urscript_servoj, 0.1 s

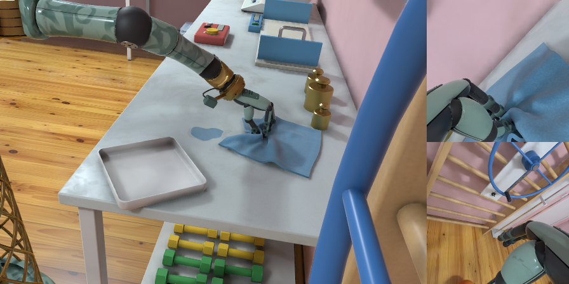R joints 147 21 76 111 105 77 -94, 350 -29 253, 0 0 -100, 100 0 0, 81, tips 13 -10 103, 18 89 104, 3 90 105. L joints 97 40 -56 67 -44 41 83, 333 628 15, 17 20 -96, -64 -73 -26, 0, tips 14 -32 104, 18 -45 106, 3 -44 106. Torso joints 600. Camera 885 29 462, -66 54 -52, 59 80 9
servoj([2.5646, 0.3629, 1.3238, 1.9392, 1.8352, 1.3498, -1.6367]) # right
rq_move(0) # right
set_thumb([0.013, -0.010, 0.103]) # right
set_index([0.018, 0.089, 0.104]) # right
set_middle([0.003, 0.090, 0.105]) # right
servoj([1.6862, 0.6911, -0.9846, 1.1713, -0.7747, 0.7185, 1.4439]) # left
rq_move(255) # left
set_thumb([0.014, -0.032, 0.104]) # left
set_index([0.018, -0.045, 0.106]) # left
set_middle([0.003, -0.044, 0.106]) # left
set_torso([0.600])

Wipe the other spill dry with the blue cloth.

servoj([2.5635, 0.3636, 1.3228, 1.9369, 1.8344, 1.3497, -1.6392]) # right
servoj([1.6942, 0.7700, -1.0216, 1.1386, -0.8308, 0.7731, 1.4700]) # left
set_thumb([0.016, -0.058, 0.090]) # left
set_index([0.016, -0.022, 0.095]) # left
set_middle([0.004, -0.033, 0.100]) # left
